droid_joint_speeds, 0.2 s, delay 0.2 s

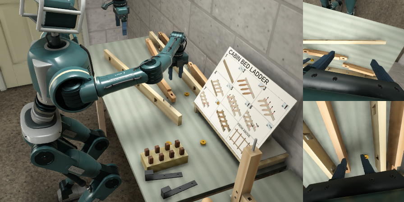R joints 97 7 -94 56 98 -92 -41, 567 -31 103, 0 0 -100, 100 1 0, 43. L joints 147 51 -119 108 127 -98 50, 373 243 278, 0 0 -100, 0 100 0, 110. Torso joints 267. Base. Camera -18 -1249 964, 28 75 -60, 94 -35 0

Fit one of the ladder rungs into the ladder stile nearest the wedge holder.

[-0.03, -0.10, 0.06, 0.33, -0.03, 0.05, 0.41, 0.61, 0.00, 0.00, 0.00, 0.00, 0.00, 0.00, 0.00, 0.00, 0.000, 0.000, 0.000, 0.00]
